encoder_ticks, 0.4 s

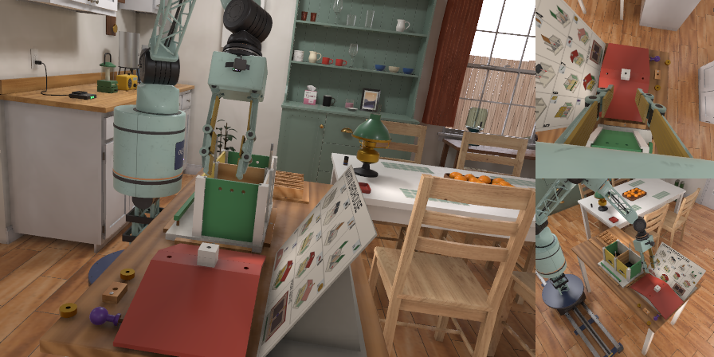R joints 59 42 90 152 -29 -126, 463 -868 255, -1 -42 -91, -100 2 0, 56. Torso joints 163. Base. Camera 597 -1747 496, -4 96 -28, 99 8 11
2719,2525,3076,3782,1718,616,56,163,0,0,2048

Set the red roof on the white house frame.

2719,2523,3079,3780,1720,618,56,163,-1,-70,2048
